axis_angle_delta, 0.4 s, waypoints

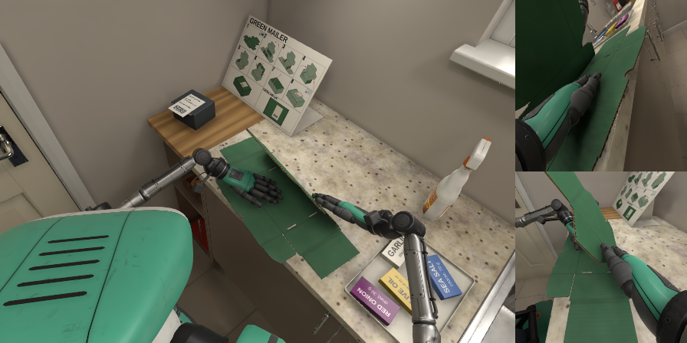R 494 -225 971, -36 47 -81, 77 64 2, 28, tips 56 104 74, 26 142 98, 4 152 103, -18 145 98, -40 121 88. L 549 21 867, 7 -30 -95, -16 94 -31, 30, tips 55 -104 74, 27 -144 97, 5 -154 101, -17 -145 98, -40 -124 84. Base. Camera 6 -211 1708, 61 24 -76, 42 -90 5

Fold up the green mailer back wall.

right position: 5.9 -3.8 2.6; rotation: -0.25 -0.79 -0.55 14.2; gripper: 2.9; thumb: -0.1 0.0 0.0; index: 0.0 0.1 -0.1; middle: 0.0 0.1 -0.1; ring: 0.0 0.0 0.0; little: -0.1 0.2 -0.3
left position: -0.2 0.3 -1.2; rotation: 0.94 0.32 -0.14 3.3; gripper: 1.5; index: 0.1 0.7 0.7; middle: 0.1 1.3 1.2; ring: 0.0 0.3 0.4; little: 0.0 0.0 0.1
base: 0.0 0.0 0.0
